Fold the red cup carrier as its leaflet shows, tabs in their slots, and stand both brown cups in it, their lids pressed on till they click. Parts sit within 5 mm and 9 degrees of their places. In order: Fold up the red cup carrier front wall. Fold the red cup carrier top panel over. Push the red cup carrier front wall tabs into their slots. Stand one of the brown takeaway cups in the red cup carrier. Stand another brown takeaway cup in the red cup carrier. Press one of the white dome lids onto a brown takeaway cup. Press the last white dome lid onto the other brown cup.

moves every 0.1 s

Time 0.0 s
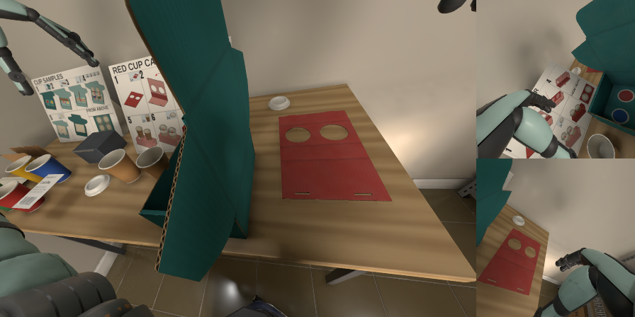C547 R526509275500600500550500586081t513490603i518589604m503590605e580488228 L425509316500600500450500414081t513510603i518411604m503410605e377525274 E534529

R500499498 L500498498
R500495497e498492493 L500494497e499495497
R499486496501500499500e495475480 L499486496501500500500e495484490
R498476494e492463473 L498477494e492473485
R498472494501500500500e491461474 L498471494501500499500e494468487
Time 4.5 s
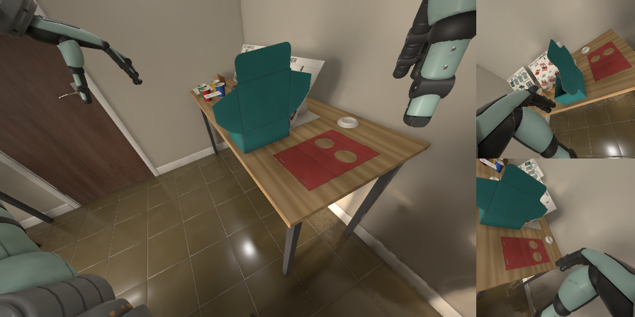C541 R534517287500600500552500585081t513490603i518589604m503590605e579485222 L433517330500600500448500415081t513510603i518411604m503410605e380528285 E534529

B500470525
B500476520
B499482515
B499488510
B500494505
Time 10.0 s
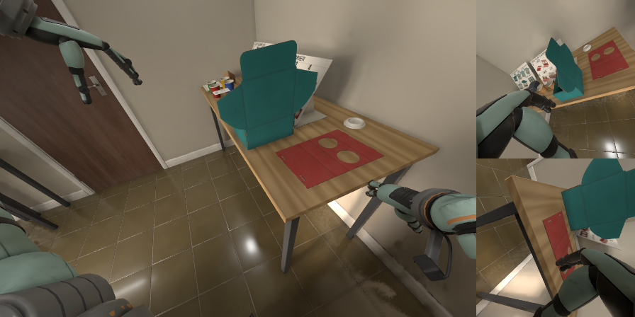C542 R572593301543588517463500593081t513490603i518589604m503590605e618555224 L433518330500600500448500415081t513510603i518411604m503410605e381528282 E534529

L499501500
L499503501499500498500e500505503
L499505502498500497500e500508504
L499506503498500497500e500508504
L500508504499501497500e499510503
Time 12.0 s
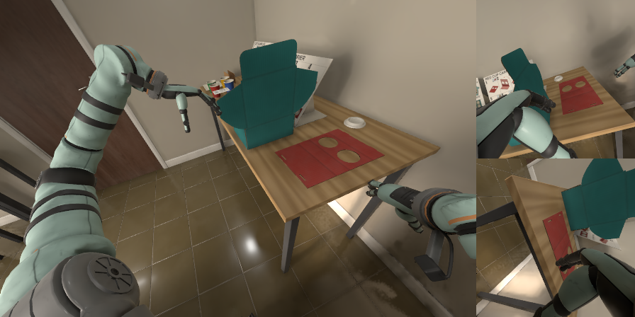C542 R571593300544588517463500593081t513490603i518589604m503590605e618555223 L469549346531591472422507438081t513510603i518411604m503410605e394555306 E534529

L558506491501514497500e532501526
L559504487501514498500e535497525
L559505483500512499500e537494524
L558507479499510500500e537491521
L556510477497508502500e537488518
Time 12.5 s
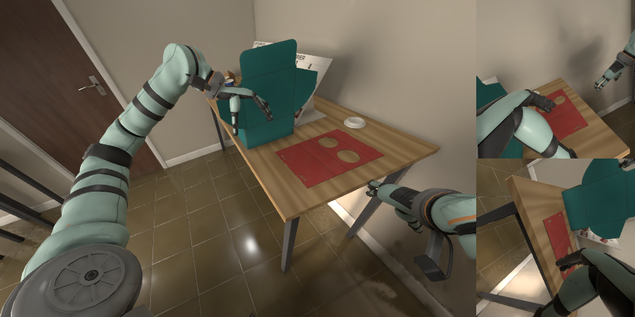C542 R571593300544588517463500593081t513490603i518589604m503590605e618555223 L502554340523590464409506459081t513510603i518411604m503410605e412552320 E534529

L553511475495506504500e537484515
L549514473495504506500e539482513
L544515473496502507500e538480510
L539515475498501508500e535476506
L532515479501500509500e532472502
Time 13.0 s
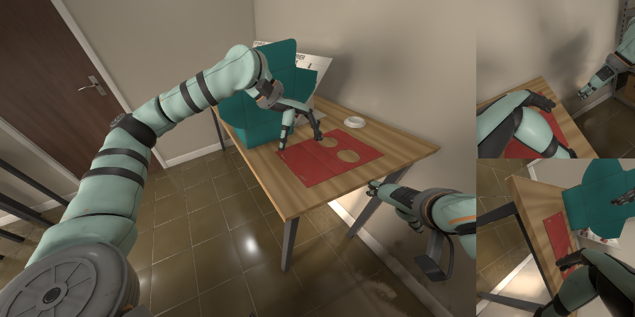C542 R571593300544588517463500593081t513490603i518589604m503590605e617554223 L528562327507589455406491466081t513510603i518411604m503410605e432540326 E534529

L525514482503499509500e530471499
L519513487504497509500e528473497
L515512492505496509500e525474495
Re500501499 L510510496506496508500e522472492
L506508500507496507500e517472490
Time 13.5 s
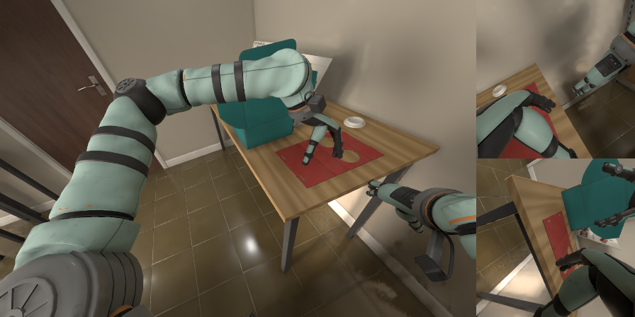C542 R571593300543588517463500593081t513490603i518589604m503590605e617555223 L538571322493592461411477461081t513510603i518411604m503410605e446523324 E534529

L503505504508495506500e516476490
L501503507508495505500e514478490
L499501509507495505500e512480490
L498500508507495504500e510482490
L497499507506496503500e508487492
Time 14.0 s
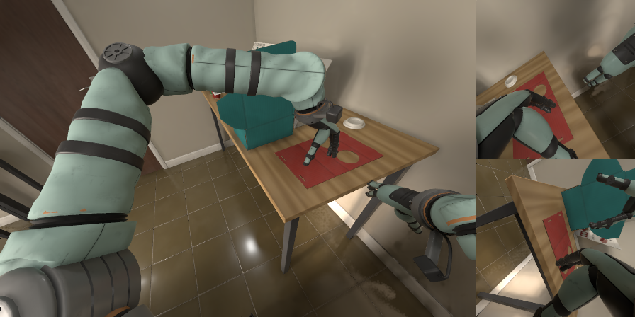C542 R571594301543588517463500593081t513490603i518589604m503590605e617555224 L539574327486595473418473450081t513510603i518411604m503410605e452511319 E534529

L497497507505497502500e506489493
L497497506504497502500e505493495
L498498504503498501500e505496497
hold
L499498499
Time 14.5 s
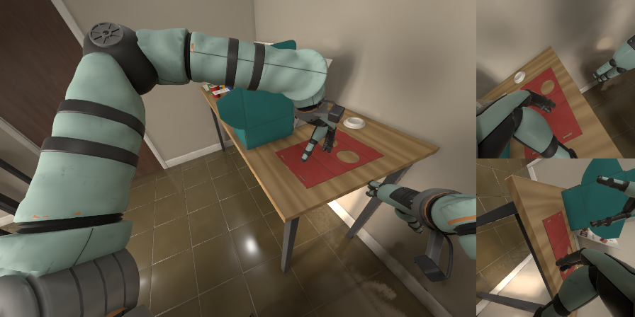C542 R571593301543588517463500593081t513490603i518589604m503590605e617555223 L538573330484596478421474445081t513510603i518411604m503410605e454507316 E534529

hold
hold
hold
hold
L499498499
L498497498
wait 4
Ri499500500m500492500
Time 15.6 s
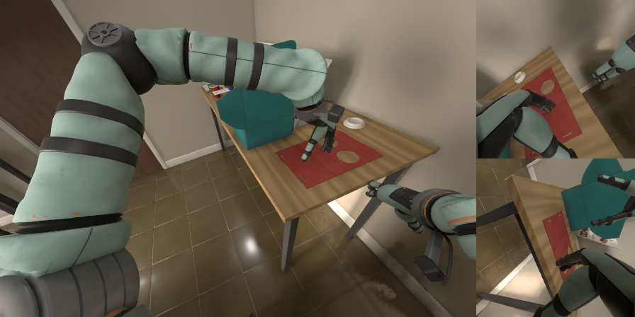C542 R571593301543588517463500593081t513490603i518589604m503590605e617555223 L537573330484596478421474445081t513510603i518411604m503410605e453506316 E534529

Ri497500500m500471494
Ri496500500m501454476
Ri496500500m502459464
Rm503477468
hold
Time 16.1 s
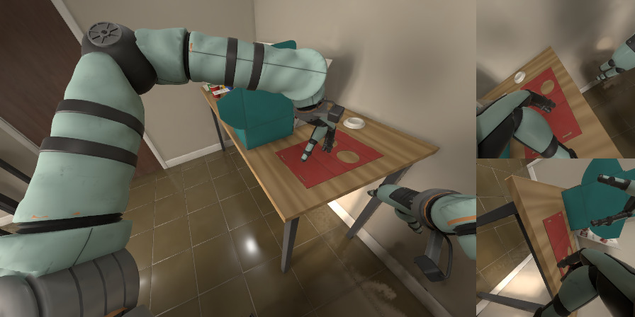C542 R571593301543588517463500593061t513490603i513588604m505539572e617555223 L537573330484596478421474445081t513510603i518411604m503410605e453506316 E534529

hold
Rm500499495
Rm500500496 Lt501500500i500499500
Lt520487502i501492497m500496500
Lt544462495i502484491m500486497
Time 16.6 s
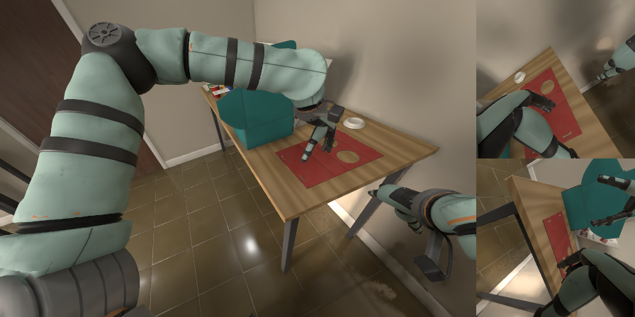C542 R571593301543588517463500593060t513489603i513588604m505537563e617555223 L537573330484596478421474445081t518508604i518410604m503410605e453506316 E534529

Lt548438479i504471480m500473490
Lt525425463i504474479m500472487
Lt495437464i503484485m500476484
Lm500488490
Lt488485491i500499499m500496496
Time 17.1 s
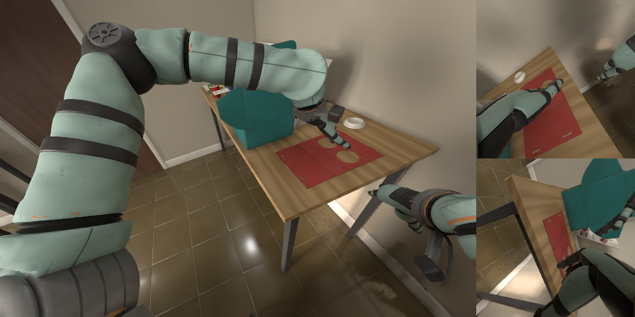C542 R571593301543588517463500593060t513489603i513588604m505537562e617555223 L537573330484596478421474445030t556420567i522382585m503374589e453506316 E534529

Lt493494497i499508506m500505503
Lt498499501i498528511m501522512
Lt501502502i498542505m501541510
Lt501503503i498539495m501544503
Li499521491m500532494
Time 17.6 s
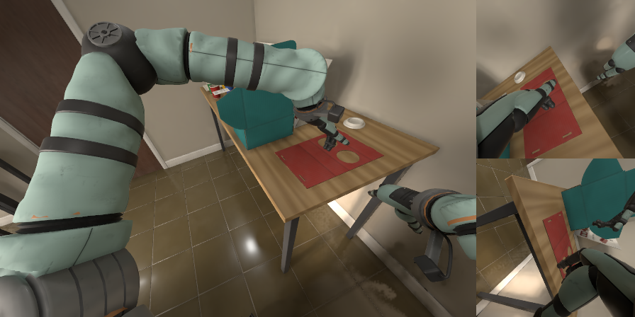C542 R571593301543588517463500593060t513489603i513588604m505537562e617555223 L537573330484596478421474445000t552417566i520424593m504413600e453506316 E534529

Lt503502501
Lt502502500m500506496
Li500501499m500502499
B501500500
B508500500
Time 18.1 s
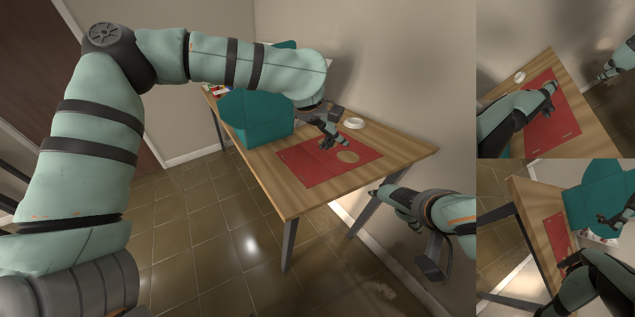C541 R571593301543588517463500593060t513489603i513588604m505537562e617555224 L537573330484596478421474445000t553420567i519432588m504429593e454506316 E534529

B519500501
B530500501
B539500501
B547501501
B552501502
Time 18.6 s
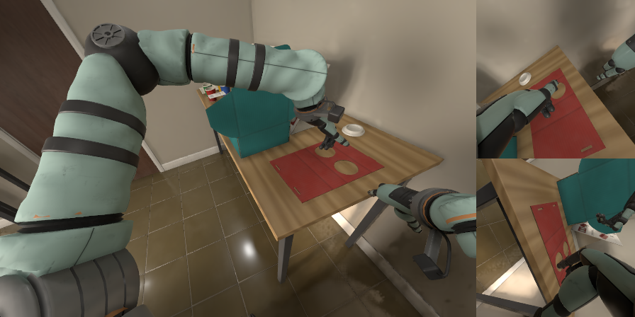C541 R572594301543588517463500593060t513489603i513588604m505537562e617555224 L538573330484596478421474445000t554420567i519432588m504429593e454507317 E534529

B554501502
B554501502
B550500501
B545500501
B536501501
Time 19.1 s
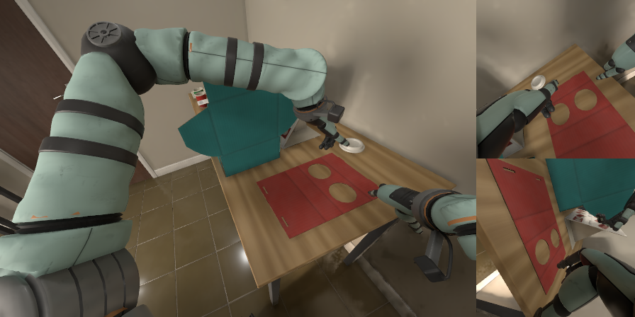C542 R571594300543588517463500593060t513489603i513588604m505537562e617555223 L537573329484596478421474445000t554420567i519432588m504429593e453506315 E534529

B526501501
B515500501
hold
hold
hold
